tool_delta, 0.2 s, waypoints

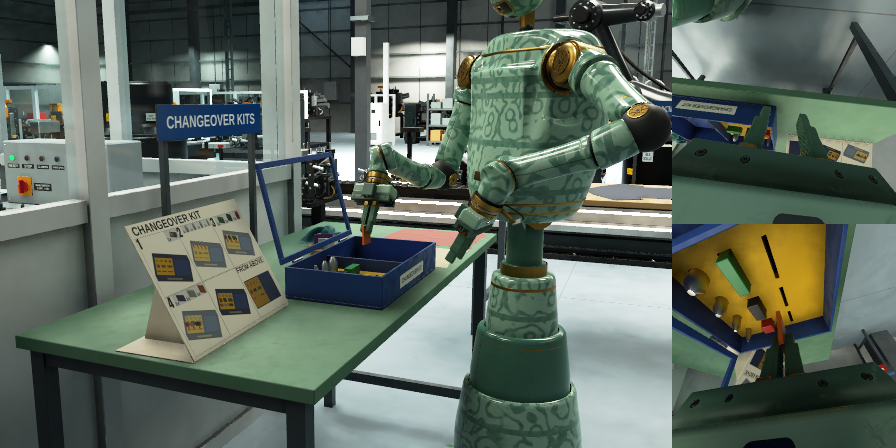R 79 331 1800, -24 86 -45, 88 0 -48, 5. L 267 340 1510, -41 87 27, -55 0 -83, 37. Base. Camera 504, 0 17 98, 100 1 0

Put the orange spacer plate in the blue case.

R464505521499500496495 L500500500499500499500 B500500500
